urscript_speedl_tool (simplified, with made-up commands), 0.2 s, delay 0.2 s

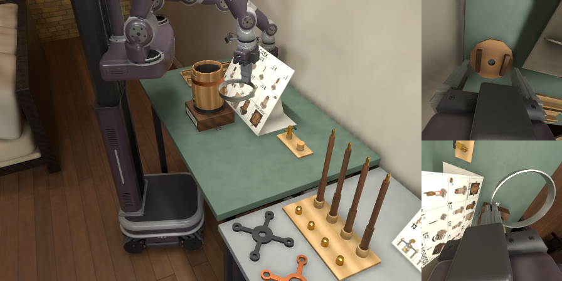R 108 633 1212, 1 100 -1, -60 0 -80, 3. L 256 851 1713, -1 100 0, -89 -1 -45, 94. Base. Camera 1684, -2 60 80, 100 4 0

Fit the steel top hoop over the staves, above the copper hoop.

right: speedl(in_tool([-0.264, 0.002, -0.049, 0.02, -0.03, 1.64]), a=5)
right: rq_move(255)
left: speedl(in_tool([0.000, 0.000, 0.000, 0.00, 0.00, 0.00]), a=5)
left: rq_move(0)
set_base([0.000, 0.000, 0.00])
